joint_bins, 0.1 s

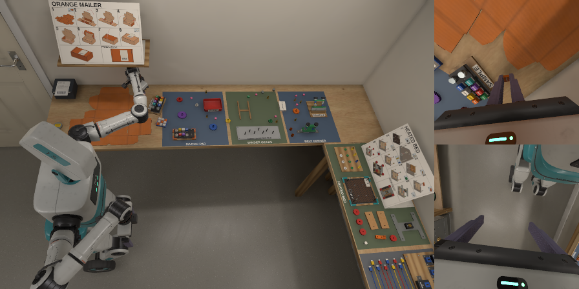R joints -11 136 44 121 -38 86 -128, 303 -217 1064, 0 0 -100, 0 100 0, 128. L joints 87 23 89 79 -80 -87 -52, 304 709 840, 9 11 -99, -77 64 0, 17. Torso joints 277. Base. Camera 511 -583 2394, 13 50 -86, 99 -10 10

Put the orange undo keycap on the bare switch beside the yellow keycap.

128 128 128 128 128 128 128 255 130 112 128 150 126 127 122 0 127 128 128 128
